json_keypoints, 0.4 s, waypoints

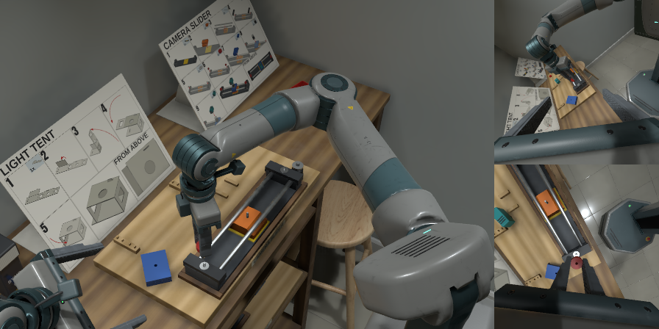R 523 -251 954, 0 0 -100, -72 70 0, 27. L 528 17 1153, -8 -78 -62, -81 41 -41, 128. Base. Camera 92 439 1983, 31 -65 -70, -90 -43 0
{"right": {"points": [522.5, -251.4, 1074.4, 539.5, -267.6, 954.4, 505.9, -235.1, 954.4]}, "left": {"points": [538.3, 110.7, 1227.4, 468.3, 47.9, 1122.3, 588.5, -13.4, 1183.1]}, "base": [0.0, 0.0, 0.000]}

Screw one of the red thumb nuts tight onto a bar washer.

{"right": {"points": [523.3, -251.8, 1048.3, 530.7, -258.7, 928.3, 516.4, -244.8, 928.3]}, "left": {"points": [538.2, 110.5, 1227.4, 468.2, 47.7, 1122.4, 588.4, -13.6, 1183.1]}}
